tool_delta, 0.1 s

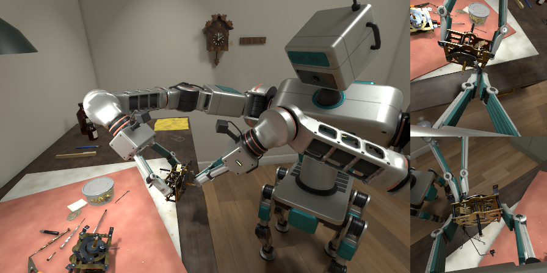R -93 340 478, 66 72 -20, -27 -1 -96, 87. L -20 352 492, -69 69 23, 27 -5 96, 6. Camera 468, -1 41 91, 100 2 0

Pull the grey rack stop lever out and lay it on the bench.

R500500500500500500491 L498500498500500500494
